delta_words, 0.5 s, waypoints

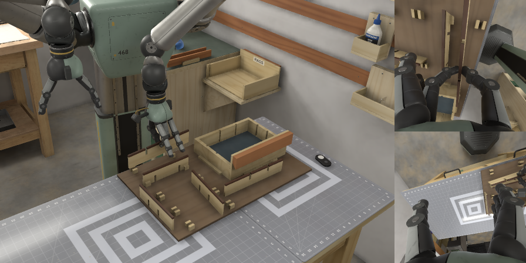R -334 590 1043, 0 100 0, 90 0 44, 126, tips 0 -75 145, 23 74 147, 0 74 147, -23 74 147. L -93 779 1148, 7 99 -8, -66 11 75, 0, tips 0 10 144, 23 -86 141, 0 -7 146, -23 -86 142. Base. Camera 890, 2 54 84, 100 -4 0

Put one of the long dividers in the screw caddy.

R right 1 near 1 tipaway 0t500500500i500500500m500500500 L right 84 up 62 away 24 ccw 51t500480489i500506503m500531481r500498498 B500500500
